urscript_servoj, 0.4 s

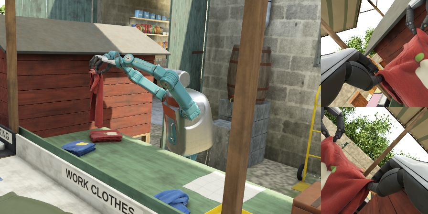R joints 136 35 -80 63 99 -50 2, 702 -174 486, 54 33 -78, 66 41 63, 0, tips 15 42 123, 17 57 126, 3 52 124. L joints 155 19 -115 67 105 -33 30, 693 46 486, 56 -28 -78, -70 35 -63, 0, tips 17 -42 122, 22 -57 125, 5 -56 124. Torso joints 168. Base. Camera 985 2136 718, -32 -93 -20, -95 31 6
servoj([2.3747, 0.6170, -1.3885, 1.0925, 1.7364, -0.8787, 0.0291]) # right
rq_move(255) # right
set_thumb([0.015, 0.042, 0.123]) # right
set_index([0.017, 0.057, 0.126]) # right
set_middle([0.003, 0.052, 0.124]) # right
servoj([2.7137, 0.3358, -2.0028, 1.1647, 1.8331, -0.5739, 0.5199]) # left
rq_move(255) # left
set_thumb([0.017, -0.042, 0.122]) # left
set_index([0.022, -0.057, 0.125]) # left
set_middle([0.005, -0.056, 0.124]) # left
set_torso([0.168])
set_base([0.000, 0.000, 0.0000])

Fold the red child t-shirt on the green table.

servoj([2.4176, 0.6234, -1.4178, 1.1587, 1.6696, -0.8751, 0.1558]) # right
set_thumb([0.018, 0.065, 0.112]) # right
set_index([0.019, 0.037, 0.118]) # right
set_middle([0.005, 0.048, 0.121]) # right
servoj([2.7241, 0.3991, -1.9739, 1.1948, 1.8447, -0.5895, 0.4710]) # left
set_thumb([0.018, -0.063, 0.112]) # left
set_index([0.020, -0.040, 0.118]) # left
set_middle([0.005, -0.051, 0.122]) # left
set_base([0.000, 0.000, -0.0001])
